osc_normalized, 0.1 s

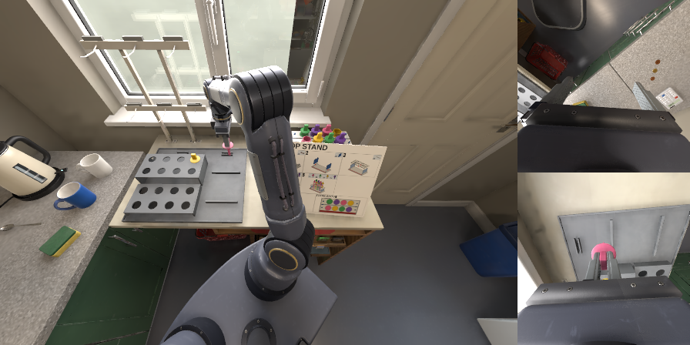R 502 -339 190, 0 0 -100, -71 70 0, 11. L 343 464 321, 0 0 -100, 0 100 0, 110. Base. Head -45 53. Camera 25 -52 689, 43 -43 -79, -70 -71 0

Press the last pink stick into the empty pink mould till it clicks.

[-0.074, -0.132, 0.009, 0.000, 0.000, 0.000, 1.00, 0.000, 0.000, 0.000, 0.000, 0.000, 0.000, -1.00, 0.000, 0.000, 0.000, 0.000, 0.000]
